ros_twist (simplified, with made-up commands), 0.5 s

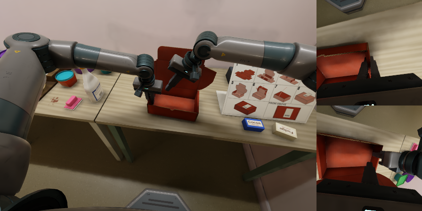R 613 13 924, 14 44 -89, 4 89 45, 0. L 606 101 822, 21 -2 -98, 11 99 0, 9. Base. Camera 133 8 1351, 64 7 -76, 11 -99 0

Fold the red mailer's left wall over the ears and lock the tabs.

right_twist: {linear: {x: -0.084, y: -0.196, z: 0.039}, angular: {x: -0.30, y: -0.07, z: -0.01}}
right_gripper: {position: 0.013}
left_twist: {linear: {x: -0.032, y: -0.020, z: 0.007}, angular: {x: 0.00, y: 0.00, z: 0.05}}
left_gripper: {position: 0.007}
cmd_vel: {linear: {x: 0.000, y: 0.000}, angular: {z: 0.000}}
